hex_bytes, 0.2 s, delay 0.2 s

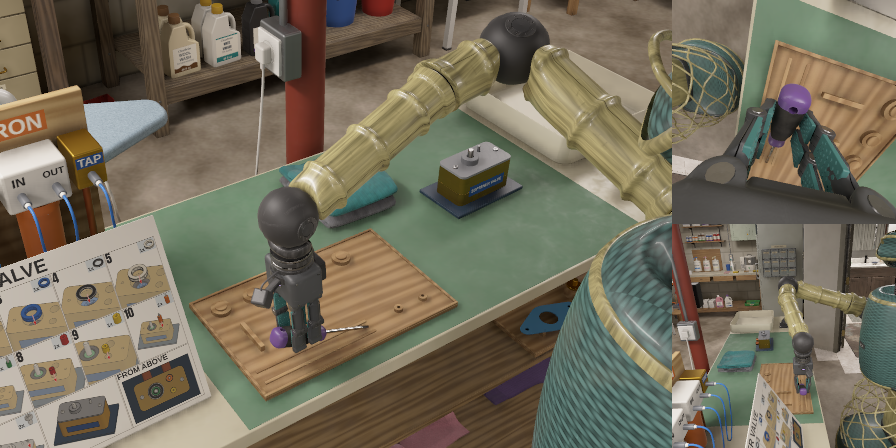R -35 963 1001, 6 100 5, -57 0 82, 32. Base. Camera 1043, 2 60 80, 100 -3 0

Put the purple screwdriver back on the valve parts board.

81E7F68A1810829800C49800800800
